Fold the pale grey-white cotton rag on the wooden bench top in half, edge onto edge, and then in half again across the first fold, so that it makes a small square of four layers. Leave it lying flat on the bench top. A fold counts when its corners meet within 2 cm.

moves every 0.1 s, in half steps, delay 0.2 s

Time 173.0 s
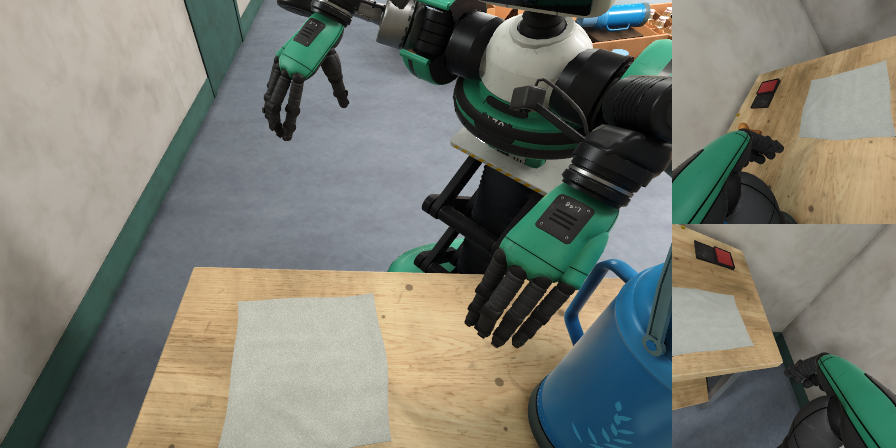C547 R486586386500600500424501435096t515488623i521606624m504606625r487607622l472604602e480570477 L543599313501600500576499565096t515512623i521394624m504394625r488393622l472396602e633594315

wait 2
Li501500500r500511501l500502501
Li502500500m501500500r500542494l502524507
Li502500500m502500500r502563467l506554496
Lr503550448l507561468
Lr502523457l505538455
Ll501510466
Ll500499484
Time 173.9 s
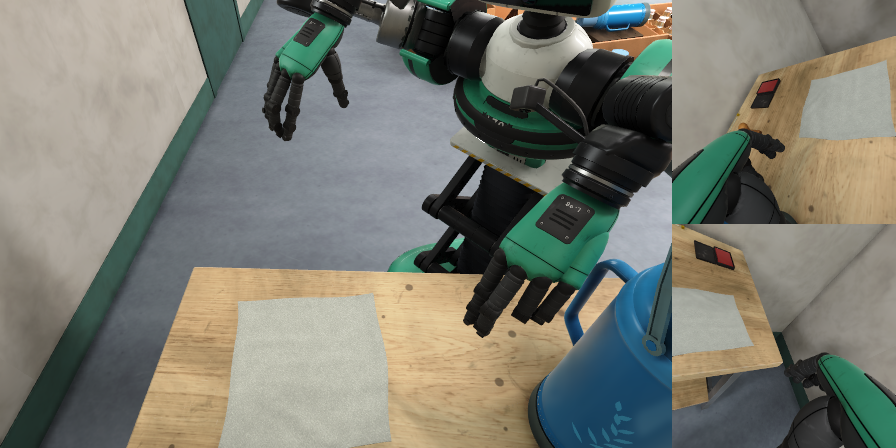C547 R486586386500600500424501435096t515488623i521606624m504606625r487607622l472604602e480570477 L543599313501600500576499565096t515512623i523394624m506394625r490460580l478459586e633594315

Lr500500498
Lr500499496l501500497
Ri501500500r500489501l500498501
Ri502500500m501500500r500458494l502476507 Lr500500498
Ri502500500m502500500r502437467l506446496 Lr500500499
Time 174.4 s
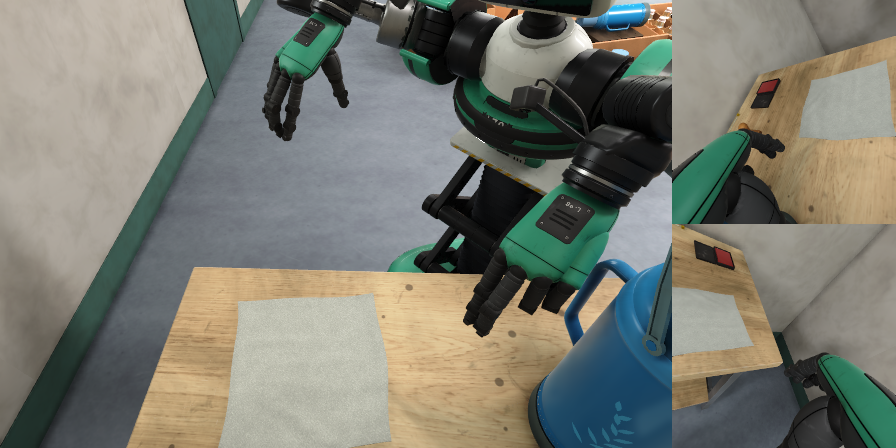C547 R486586386500600500424501435096t515488623i521606624m504606625r487606622l472604602e480570477 L543599313501600500576499565096t515512623i523394624m506394625r490460568l479461560e633594315

Rm502500500r503450448l507439468
Rl505462455
Rl501489465
Rl500500486
Rr500501495l501500495
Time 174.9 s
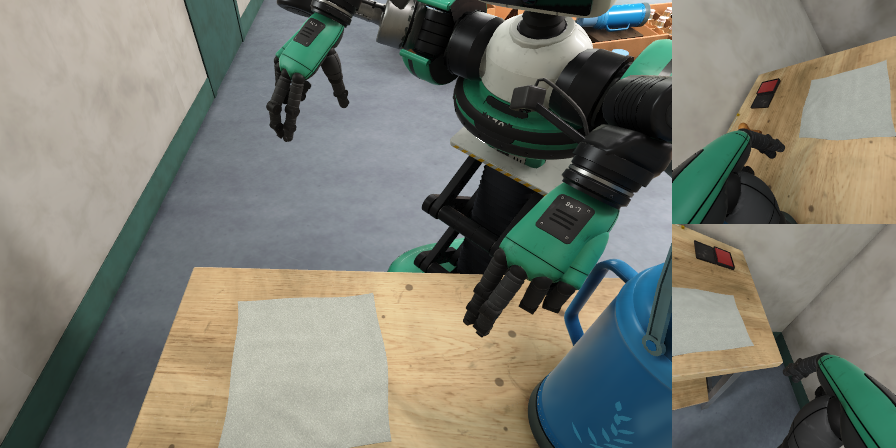C547 R486586386500600500424501435096t515488623i523606624m506606625r490540572l479537570e480570477 L543599313501600500576499565096t515512623i523394624m506394625r490460566l479461560e633594315

R501492502l501501497e498504494 L501492502
R503476503498500501500l500501497e495510484 L503476503498500501500e490498503
R504456502r500500499l500501499e497506477 L503456503e484488505
R503444503e500498472 L503444503e478482508
R503446503e504492473 L503444500e482474509
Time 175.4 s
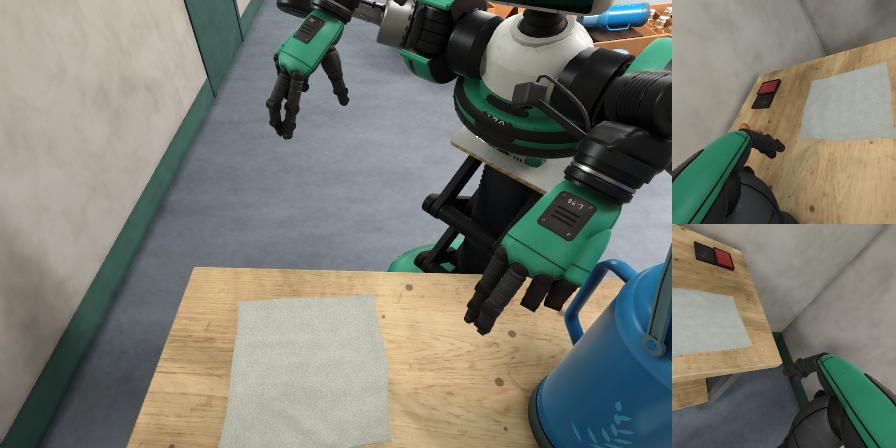C547 R486583386500600500424500435096t515488623i523606624m506606625r490541566l479539560e479571475 L543596313500600500576500565096t515512623i523394624m506394625r490460566l479461560e632593315

R500448500e507486477 L500448500e483472511
R499454498e508484481 L499456498e489470512
R498462497e508490481 L499464498e489474512
R496476498502500499500e508500484 L498478497502500499500e494482512
R498492497e506512482 Le492496509
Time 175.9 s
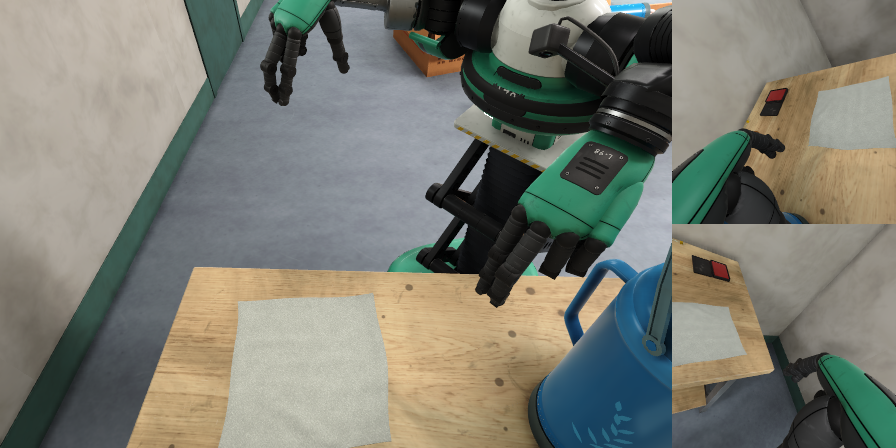C547 R487570387500600500424500435096t515488623i523606624m506606625r490540566l479539560e480568469 L543582313500600500576500565096t515512623i523394624m506394625r490460566l479461560e628586318

R499502498e503514490
hold
hold
L500498500
Ri500498501 Li501502501
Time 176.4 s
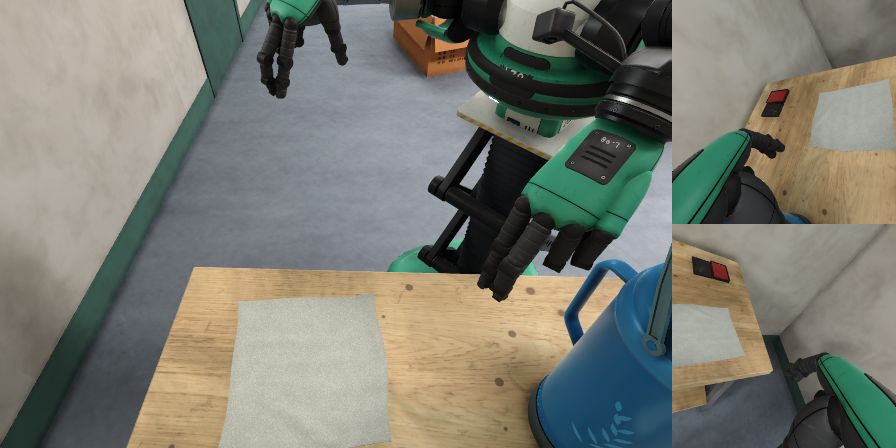C547 R486569386500600501424501435096t515488623i523606624m506606625r490540566l479539560e481570467 L543581313501600500576499565096t515512623i523394624m506394625r490460566l479461560e627585319

R499504486500498500500t500505501i500494501m500495500e500492497 L499500506500498500500t500494501i501509501m500506500
R496518463500494500500e502484496 L496502514500494503500t500489501i500514501m500512500e499496498
R492534435500490500500t500504501m500495500e503480488 L492506522500492503500t500489501i500512500m500512500e506490498
R488546415500488500500t500505501m500499500e505492468 L488510527499490506500t500488500i500510500m500512500e504490499
R488554402498486501500t500510502i500497501m500497501r500500498l500500498e509508450 L488514530499488506500t500488500i500511500m500512500
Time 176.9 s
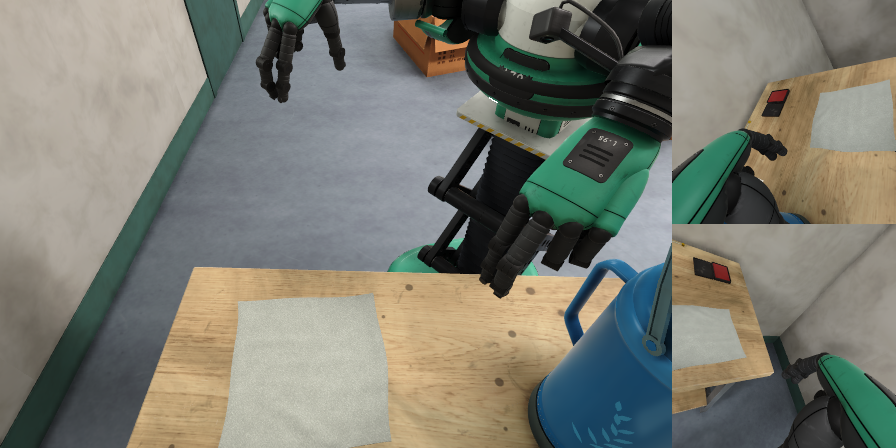C547 R486571382500600501426501433093t515492624i523599625m506602625r490540566l479539560e481567465 L542581315500600500575500567084t515504624i524407626m506403625r490460566l479461560e627585319

R489560399498486501500t500501500i501500500m500498500r500499500l500500499e511520443 L488516530501486507500t500487500i500511500m500512500
R487562400497486500500r499500500e514522443 L490518529501486507500t500487500i500511500m500512500
R485564402497484500500r500500501l500500501 L492520529499486506500t500489500i500505500m500512500e498504501
R487566403498484501500 L494524528499486506500t500492500i500505500m500505500e503494500
R489568406498484501500 L497524525499488506500t500498500i500504500m500504500e507494499
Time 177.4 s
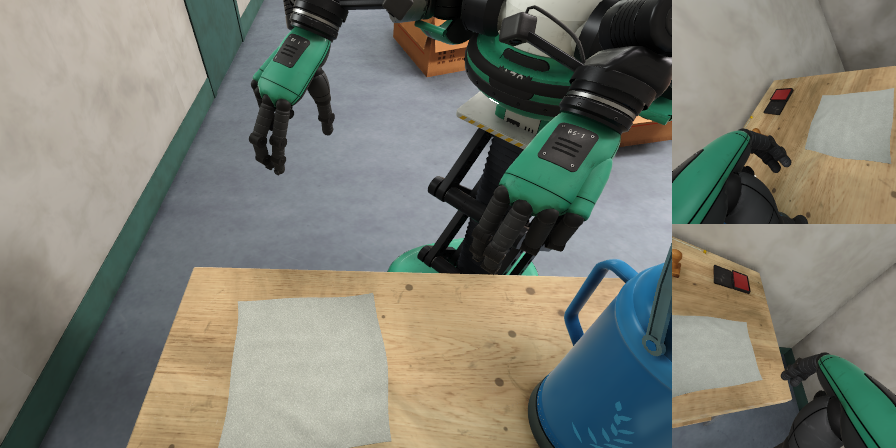C547 R482585358501600501434501425088t515496625i524599625m506599625r490540566l479539559e484571451 L539585322494600500567504574048t515485624i524423626m506421625r490460566l479461560e626586319

R490572408498486501500 L497528522502488506500t500497500e506504501
R489576409497486500500 L498528520502488506500t500494499i500504499m500505499r500499499l500500499
R489578412497486502500 L498532517501486507500t500499500i500501500m500501500
R491584418498484501500 L501534514499486506500
R492586422498484501500 L503534513499486506500t500502500
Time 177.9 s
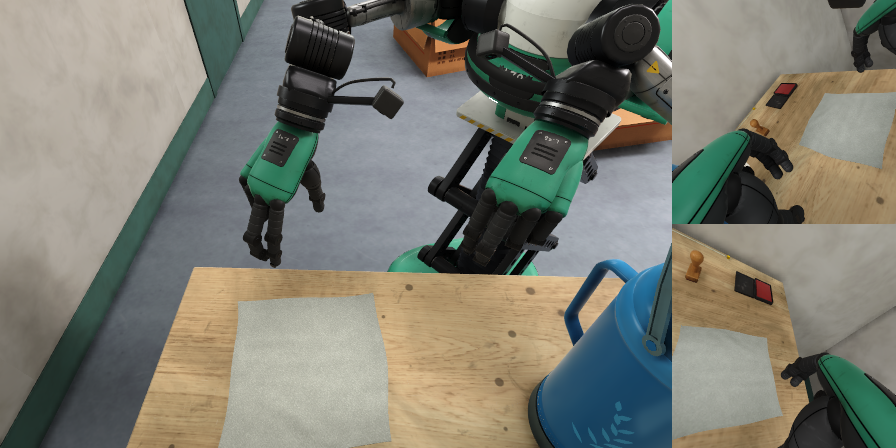C547 R479605333501600501445501416090t515495624i524599625m506599625r490540566l479539560e492576436 L538593328489599499556507582033t515477624i524429625m506429625r490460566l479461559e628587319

R491592428497486500500 L504534512499488506500r500500501
R493584439496488501500 L505530509501488504500
R496570457498490501500 L505524506501490504500
R497544474498494501500e530502474 L502514506
hold
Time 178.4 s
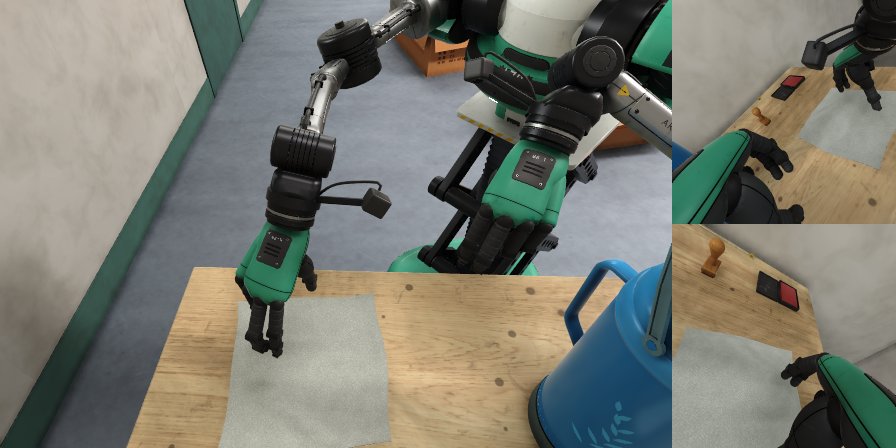C547 R477624317501600500455501411090t515495624i524599625m506599625r490540566l479539560e505581421 L539601330485599498547509588036t515479624i524428626m506428625r490460566l479461559e629591320

hold
R500498500
hold
R502504499
R499522498
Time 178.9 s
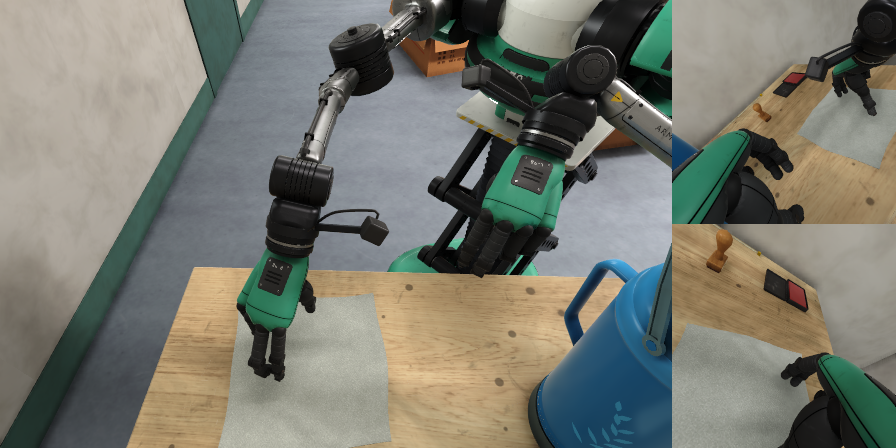C547 R476628315500600500456500410090t515495624i524599625m506599625r490540566l479539560e507581419 L539602331484599497546510588036t515479624i524428626m506428625r490460566l479461559e629591320

R497538500500498500500
R497542500
R499530498
R499518498
R500510500
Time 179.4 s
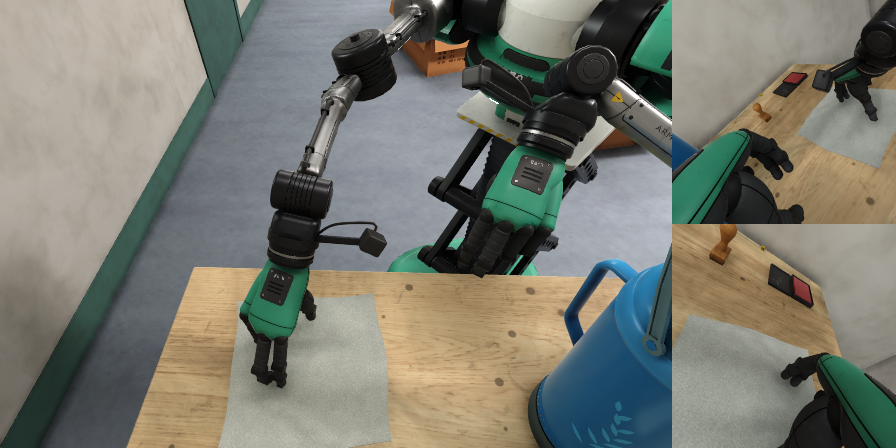C547 R476635315500600500457500410090t515495624i524599625m506599625r490540566l479539560e508584418 L539602331484599497546510588036t515479624i524428626m506428625r490460566l479461559e629591320

hold
R502504503500502500500m500501500
R507504509500506500500
R515504519500510500500
R524504530500516500500
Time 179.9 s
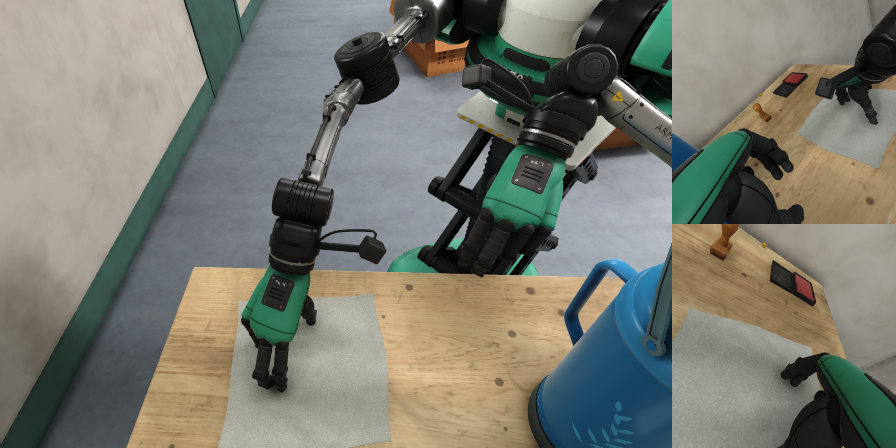C547 R476636315500600499456499410090t515495624i524599625m506599625r490540566l479539560e507585420 L539602331484599497546510588036t515479624i524428626m506428625r490460566l479461559e629591320

R529504536500518500500t501499500
R531504539502520499500
R530504538502520499500
R525504531500518500500t501499500
R519504523500512500500t501499500
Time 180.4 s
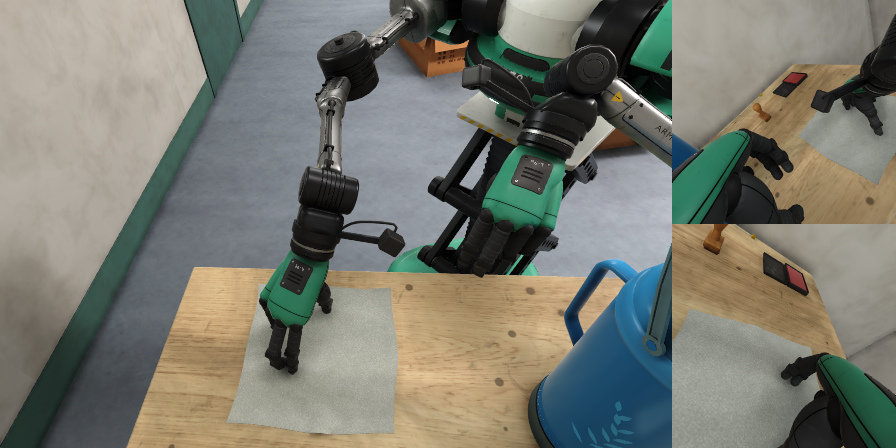C547 R482636322500600500444500417090t515495624i524599625m506600625r490540566l479539560e499588429 L539602331484599497546510588036t515479624i524428626m506428625r490460566l479461559e629591320

R511504514
hold
hold
Ri500499500m500499500 L498502497
R498490501500494500500t500505500i500494500m500493500 L484512490502494499500
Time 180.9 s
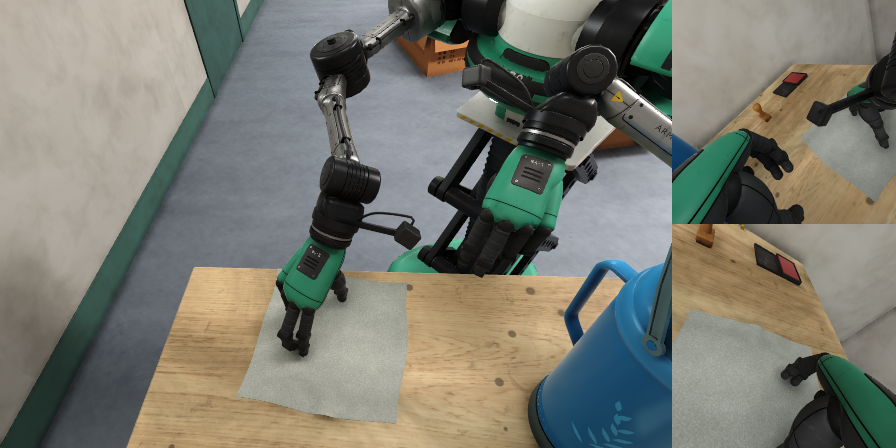C547 R486636326500600499439499421090t515494625i524599625m506600625r490540566l479539560e497589431 L539602331484599497546510588036t515479624i524428626m506428625r490460566l479461559e629591320

R493476501499486498500t500511500i500488500m500488500 L465526482502490499500
R477464500496476495500t500511500i500488500m500488500 L448540473503484498500
R464460500497470492500t500510499i500488500m500488500 L435552467503480498500
R452466500497466492500t500510500i500488500m500488500 L433558464505478496500e442516511
R448476498495466494500t500511500i500488500m500488500 L434562466506478498500
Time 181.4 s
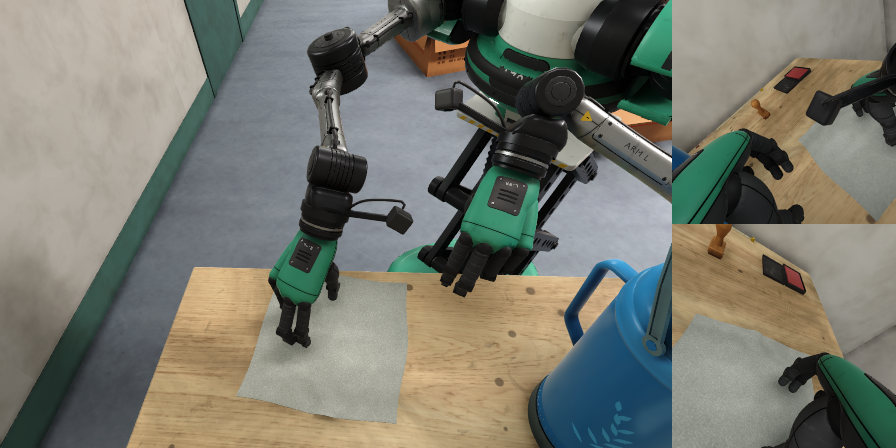C547 R482631326503600498451500413064t515506625i524585625m506586625r490540566l479539560e495587433 L530609326486599498537507592036t515479624i524428626m506428625r490460566l479461559e621595321

R442490498496466495500t500511500i500495500m500495500 L439566465504480499500
R442500498496468495500t500508500i500495500m500495500 L442568469503480498500
R452506497496472495500t500505499i499495499m500496499r500500499 L454558475502482499500
R469510499498480497500t501520495i498486497m500487497r500500497l500500498 L468544482502486499500
R486506501499488498500t500499500i500499500m501500500r499500500l501500500 L485526491
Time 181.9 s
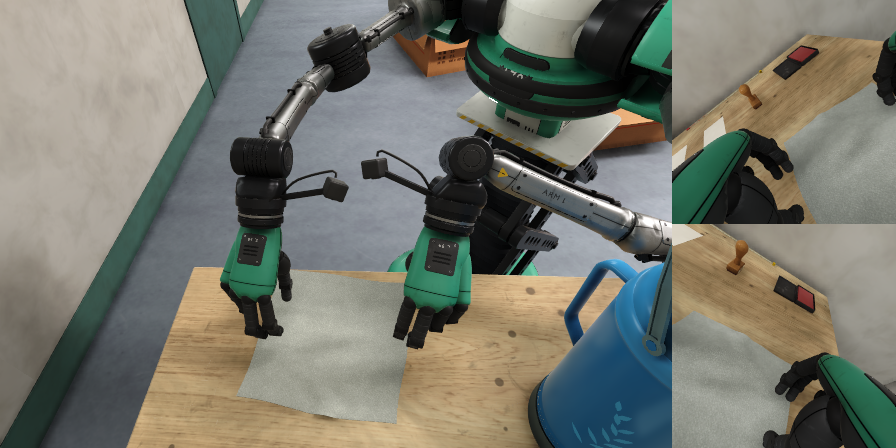C547 R469628325509600497476499403037t515520624i524572625m506573625r490540566l479539560e498585429 L515625318489599500521502598036t515479624i524428626m506428625r490460566l479461559e607599325

R496502501t501510499i500497500m500496500r500500499l500500499
Rt499491502i501507502m500505502r500500502l500500501
Rm500503501r500500501 L500498500
hold
R498512501 L497512500
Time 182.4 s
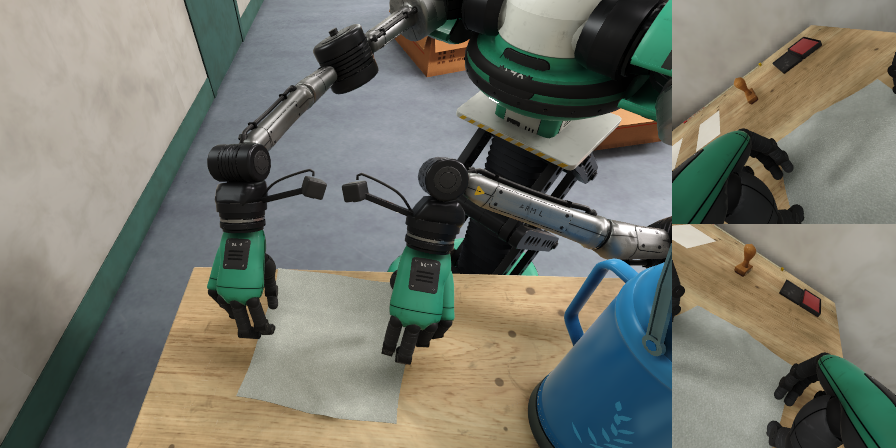C547 R467629325510599497482499402032t515524624i524571626m506571625r490540566l478539559e500584427 L513629317489599500518502598036t515479624i524428626m506428625r490460566l479461559e605600326

R497534500 L494534499
R496546498498500501500 L494548499
R498544497 L496544498
R499532498 L497532500
R500528500 L498526501
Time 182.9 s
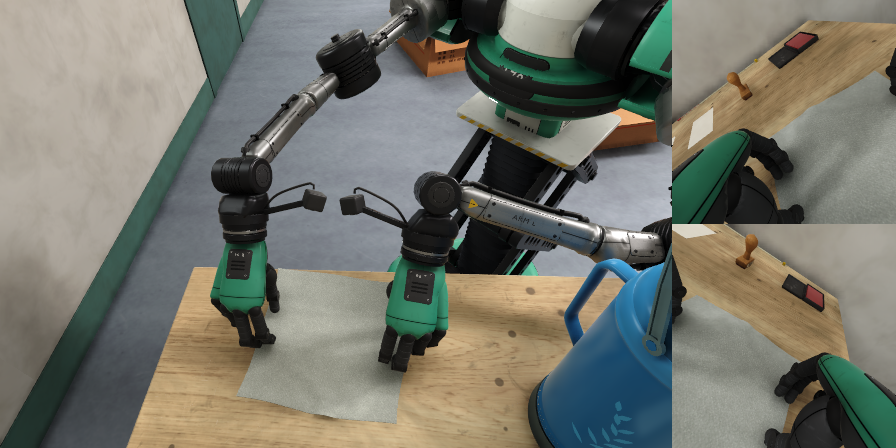C547 R466636325510599496482498402036t515521624i524572626m506572625r490540566l478539560e501587426 L512636316489599500518502598036t515479624i524428626m506428625r490460566l479461559e605603328

R499526498 L497524500t500500501m501499501
R498524497t501499501 L498522497m501500501
Rt502499501 L498522497
hold
Rt502499501
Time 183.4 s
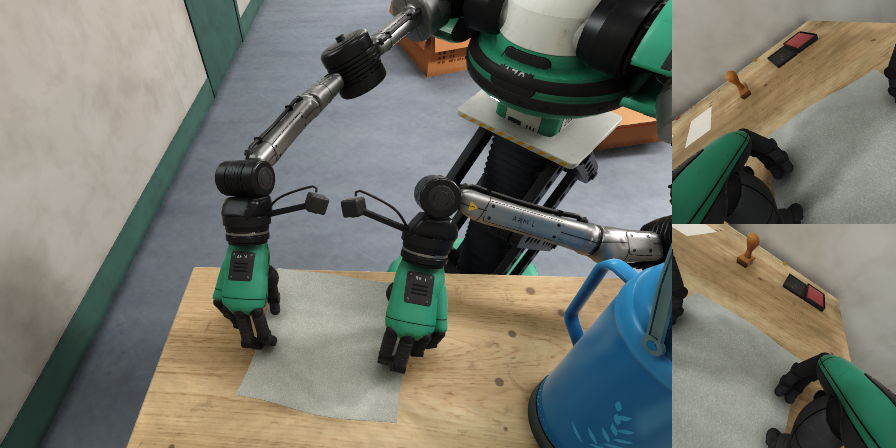C547 R466636325509600496482498402035t514522624i524572626m506572625r490540566l478539560e502587425 L512636317488599499518503598035t515478624i524428626m507428625r490460566l479461559e605603328

Rt503499501 Lt501502501
Rt503498501
Lt501503501
R498524497502502499500m500501501 L498522497502500499500
R498524497503502498500 L498524497503500498500
Lm499499501
R498524497502500499500t504498502m499501501
R498524497502500499500t504498501m499502501 L499522498t501503501
hold
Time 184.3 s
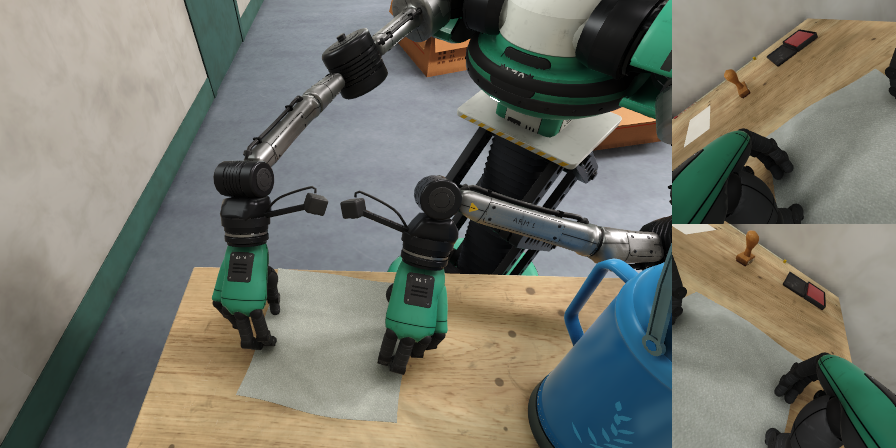C547 R466636325509600497481499402035t514522624i524572626m507572625r490540566l478539560e503586424 L512636317489599501518501598035t515478625i524428626m506428625r490460566l479461559e605603328

Rt504497501
Rm500502501 Lt502504500
hold
Rt501506500i500493500m500496501 Lt501495500i500506500m500504501
R499524498t501507499m500495500 L499522498502500499500t501496500
Ri500493499 Lt501495500i500506500
Rt501503499i500493499m500495500 Lt500494500i500506500m500504501
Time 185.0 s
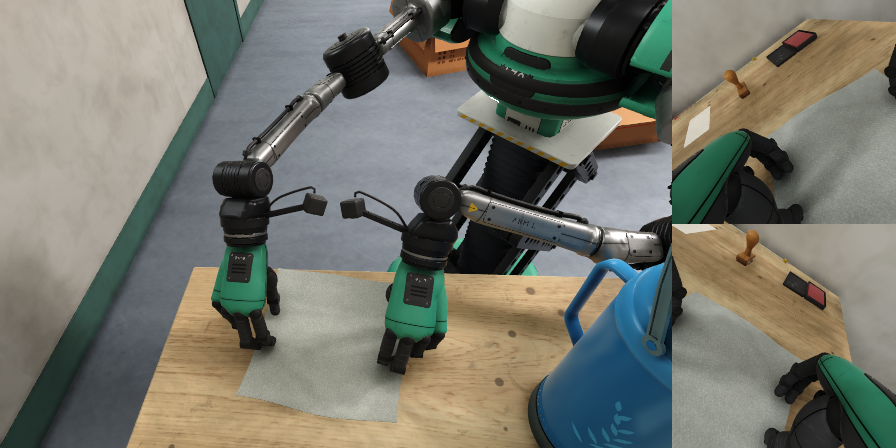C547 R466636325509600497481499402032t514523625i524569626m506570625r490540566l478539560e504585423 L512636317489599500518502598032t515477625i524431626m506429625r490460566l479461559e605603328

Rt500501500i500494500 Li500506500m500504501
Rt500499500m500496500 Lt501494500i500506500m500504501
Ri500495500m500496501 Lt501493499i500506499m500505500
Ri500494500 L499522496t501492499i500506499m500504500
Ri500494500m500497501 Li500506500m500504501
